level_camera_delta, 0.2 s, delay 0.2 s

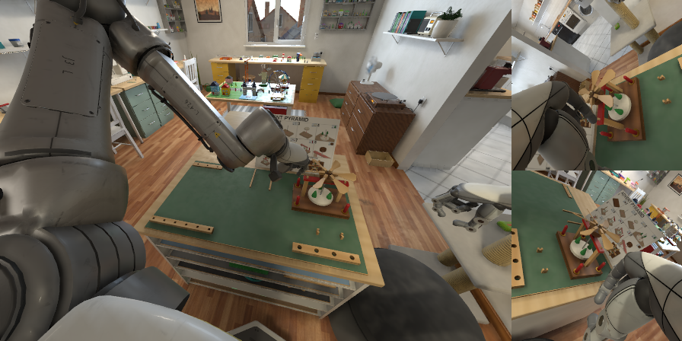R 522 407 261, 0 100 0, -51 0 86, 6, tips 17 35 123, 18 67 124, 7 47 80, -11 44 71. L 99 367 392, -9 95 28, -94 1 -34, 46, tips 12 -9 134, 16 -94 136, 7 -47 80, -11 -43 71. Base. Camera 648, 0 66 75, 100 0 0

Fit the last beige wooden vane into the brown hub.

R498499501500500500499t500501500i500499500m500500500r500500500 L493501500499500501501t500500500i500500500m500500499r500500500 B500500500
